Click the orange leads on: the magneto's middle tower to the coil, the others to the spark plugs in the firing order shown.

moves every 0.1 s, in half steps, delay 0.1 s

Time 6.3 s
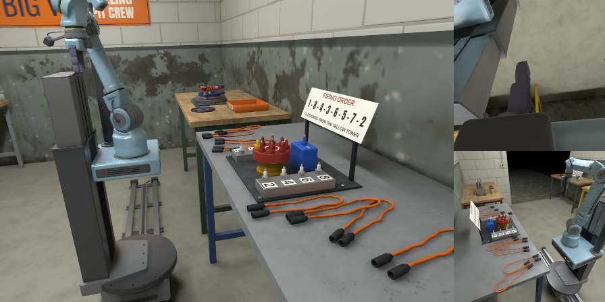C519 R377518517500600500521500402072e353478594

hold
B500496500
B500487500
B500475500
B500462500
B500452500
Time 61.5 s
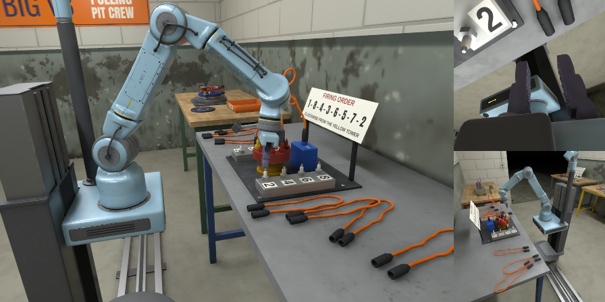C519 R521586454478597488498487401027e465491473

R499528472504482548500
R502532465506482548500
R504534463506484548500
R504532465504486546500
R505528471504488536500
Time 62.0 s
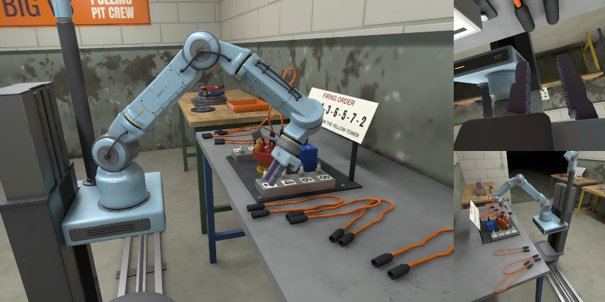C519 R522595444437576485519497402027e486509468

R502520477502492526500
R500510488500496514500
R500504498501498504500
hold
R500498500500500500500
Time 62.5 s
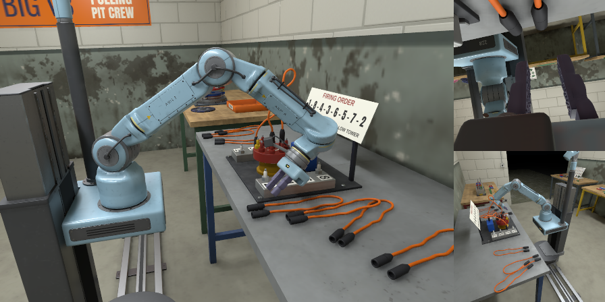C519 R522597442431571484523500403027e491516467

hold
R500500500
R498504498
R489518494
R478534490500498498500
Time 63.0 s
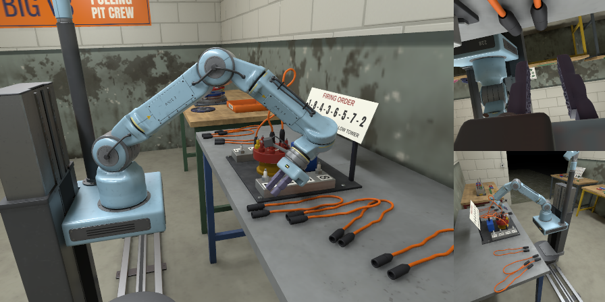C519 R521599441431571484523500403027e491516467

R474542488
R474544490502498498500
R483540493
R491532495500500498500
R495528497
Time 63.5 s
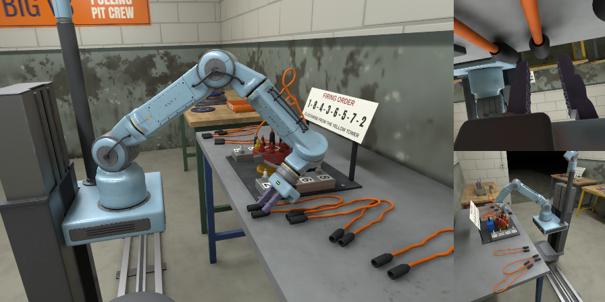C519 R516610439433572483524500403027e492518465

R496526499
R499516496
R501504494
hold
R502500498
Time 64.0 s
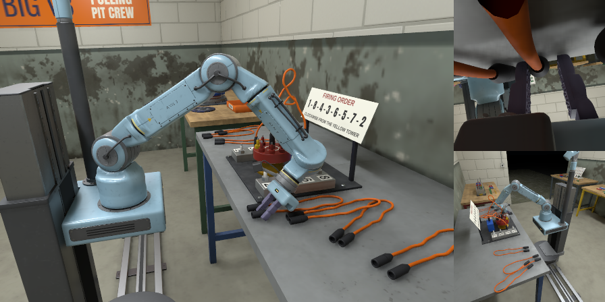C519 R515613438433572483524500403027e493519464

R502500500500500500473
R500500500
hold
hold
hold
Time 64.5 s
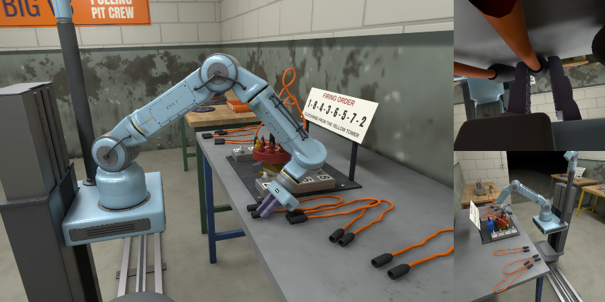C519 R515613438433572483524500403018e493520464

hold
hold
hold
R502476500502500489500
R505452503504500477500
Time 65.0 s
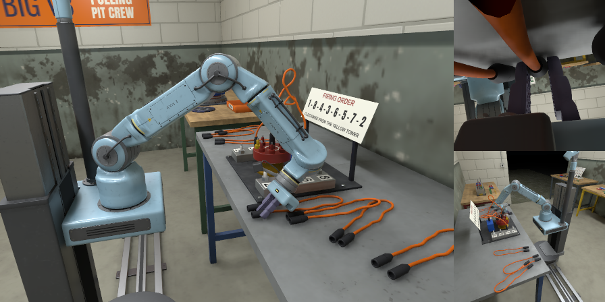C519 R516611438435574484524500403018e491517463

R509438517506502464500
R518438531509504456500
R526448546510504452500
R533460559510502450500
R536466565510502450500
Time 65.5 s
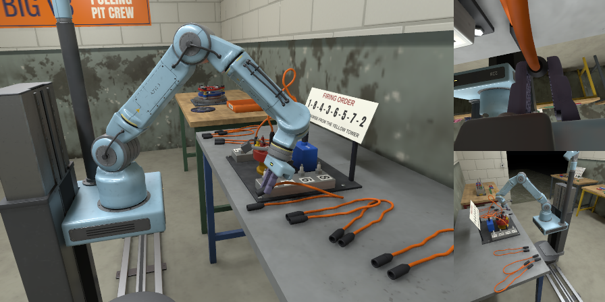C519 R522596448470595491521498402018e473498465

R535466563512502449500
R534470557512504449500
R535474551510504450500
R539474552510502450500
R546474557510502450500
